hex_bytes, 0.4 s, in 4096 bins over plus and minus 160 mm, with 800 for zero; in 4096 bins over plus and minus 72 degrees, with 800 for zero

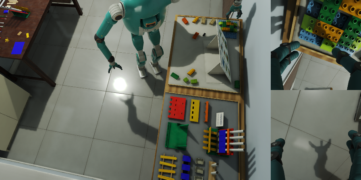R -430 1964 1132, -1 100 0, 95 1 30, 126, tips 0 -75 146, 12 74 147, -12 74 147. L 721 1459 1319, 9 100 -2, -99 9 -11, 67, tips 0 42 145, 12 -40 147, -12 -44 147. Base. Camera 2304, -9 91 41, 99 10 0

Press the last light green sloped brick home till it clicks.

8008008008008008000008008008008008008008008008008187958788157E78047DB80080080080080080080080E800800800800
